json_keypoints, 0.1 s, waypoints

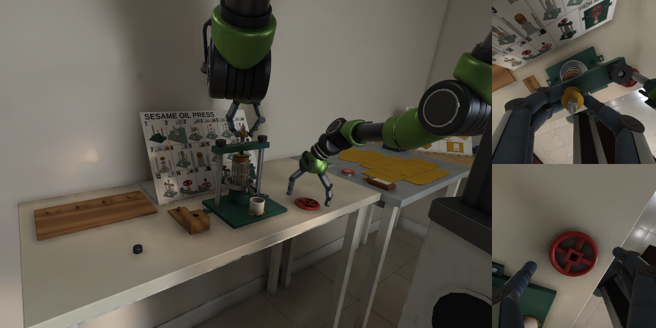R 575 -148 857, 0 0 -100, -65 -76 0, 113, tips 0 -66 146, 12 65 147, -12 65 147. L 616 81 1061, 1 1 -100, -14 -99 -1, 26, tips 0 22 144, 12 -24 147, -12 -20 146. Base. Camera -207 314 1242, 91 -27 -31, -26 -96 8
{"right": {"points": [574.7, -147.6, 977.0, 618.1, -97.0, 857.1, 531.7, -198.5, 857.0], "thumb": [0.0, -65.6, 145.5], "index": [11.5, 64.6, 146.6], "middle": [-11.5, 64.9, 146.7]}, "left": {"points": [614.9, 80.0, 1181.2, 612.8, 57.8, 1061.0, 619.3, 103.7, 1061.4], "thumb": [0.0, 21.7, 144.0], "index": [11.5, -23.6, 146.5], "middle": [-11.5, -19.9, 145.8]}, "base": [0.0, 0.0, 0.000]}

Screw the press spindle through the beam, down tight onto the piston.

{"right": {"points": [574.8, -148.6, 977.0, 618.2, -97.5, 857.2, 531.4, -199.1, 856.9], "thumb": [0.0, -65.9, 145.4], "index": [11.5, 64.9, 146.4], "middle": [-11.5, 64.9, 146.1]}, "left": {"points": [615.8, 80.2, 1180.9, 614.1, 50.6, 1060.6, 619.6, 111.4, 1061.1], "thumb": [0.0, 30.2, 144.6], "index": [11.5, -30.2, 146.5], "middle": [-11.5, -29.9, 145.7]}, "base": [0.6, 0.0, -0.001]}
